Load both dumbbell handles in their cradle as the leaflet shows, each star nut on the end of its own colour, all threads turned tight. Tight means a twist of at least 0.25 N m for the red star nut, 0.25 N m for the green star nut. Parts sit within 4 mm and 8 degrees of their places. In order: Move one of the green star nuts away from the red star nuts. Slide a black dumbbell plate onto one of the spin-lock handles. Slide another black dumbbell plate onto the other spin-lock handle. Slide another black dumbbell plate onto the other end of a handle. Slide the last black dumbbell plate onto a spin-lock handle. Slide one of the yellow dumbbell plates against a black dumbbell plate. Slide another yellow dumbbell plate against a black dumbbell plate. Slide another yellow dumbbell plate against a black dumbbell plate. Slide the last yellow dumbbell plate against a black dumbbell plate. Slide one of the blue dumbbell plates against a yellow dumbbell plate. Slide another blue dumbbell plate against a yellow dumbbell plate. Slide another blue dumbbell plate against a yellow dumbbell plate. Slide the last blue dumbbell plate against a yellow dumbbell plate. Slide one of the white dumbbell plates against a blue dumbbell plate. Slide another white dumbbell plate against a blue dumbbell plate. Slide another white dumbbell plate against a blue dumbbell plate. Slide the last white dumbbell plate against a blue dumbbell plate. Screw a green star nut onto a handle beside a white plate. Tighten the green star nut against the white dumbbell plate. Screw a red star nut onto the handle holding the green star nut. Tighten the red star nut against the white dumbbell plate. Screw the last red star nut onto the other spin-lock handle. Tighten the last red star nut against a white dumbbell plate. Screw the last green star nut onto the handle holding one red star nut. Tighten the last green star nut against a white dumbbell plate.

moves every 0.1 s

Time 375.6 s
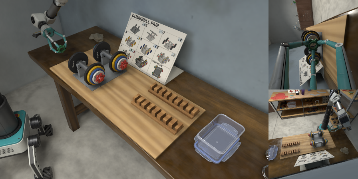C541 R387669534565527429523582552035t500476698i521512699m480512699e397584560

R538528472463485515500
R531522475475491510500
R520514483
R510507490
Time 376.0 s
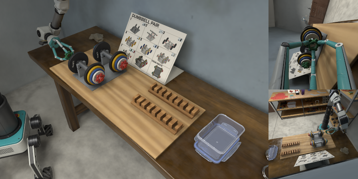C541 R397675528570514430510595528035t500476698i521512699m480513699e393591561

R503502496499499501500
hold
hold
R504499495499499500500
